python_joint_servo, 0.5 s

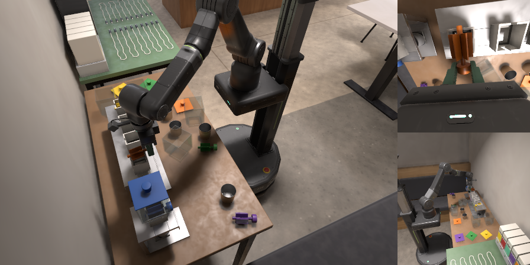R joints -34 51 58 1 71 34, 618 300 219, 0 2 -100, -1 -100 -2, 28. Torso joints 475. Base. Camera 652 853 912, -24 -61 -76, -92 39 -1
arm.servo_j([-0.592, 0.883, 1.013, 0.013, 1.234, 0.595])
arm.gripper.move(0.028)
torso.move(0.475)
base.move(0.000, 0.000, 0.000)

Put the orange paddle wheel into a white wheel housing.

arm.servo_j([-0.606, 0.858, 1.076, -0.031, 1.134, 0.625])
arm.gripper.move(0.017)
